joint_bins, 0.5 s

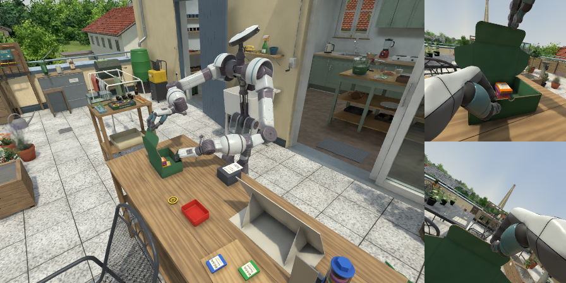R joints 77 24 -80 93 -1 -76 83, 861 10 307, 61 -7 -79, 78 -10 61, 0, tips 21 54 152, 29 67 154, 6 64 153. L joints 33 32 -32 86 71 -33 10, 756 108 70, 13 -69 -72, -96 11 -27, 0, tips 22 -46 152, 25 -65 154, 9 -56 79. Torso joints 570. Base. Camera 1426 1260 934, -57 -66 -49, -75 66 -2

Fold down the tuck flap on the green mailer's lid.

126 129 125 133 123 123 132 0 129 139 123 128 120 125 129 124 127 128 128 128 128 128 128 128 0 128 128 128 128 128 128 128 128 128 128 128 128 128
